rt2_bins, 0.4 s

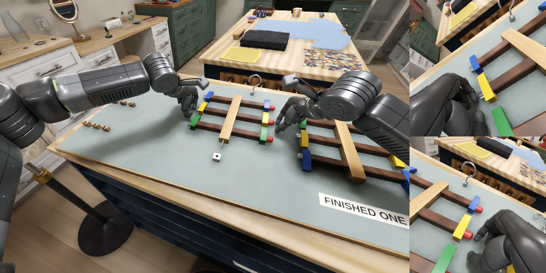R 577 -156 33, 5 30 -95, 98 -17 0, 10, tips 15 28 124, 15 64 125, 6 43 74, -10 41 65, -22 40 59. L 631 133 16, 0 -5 -100, -99 17 -1, 7, tips 18 -31 107, 18 -63 108, 7 -44 74, -10 -40 66, -22 -39 59. Base. Camera 159 12 391, 69 11 -72, 14 -99 -2

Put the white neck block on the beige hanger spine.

0 128 127 144 126 128 133 203 128 123 128 128 133 128 128 128 128 128 128 128 128 128 128 128 128 144 128 128 128 191 127 138 129 126 119 129 128 128 128 128 128 128 128 128 128 128 128 128
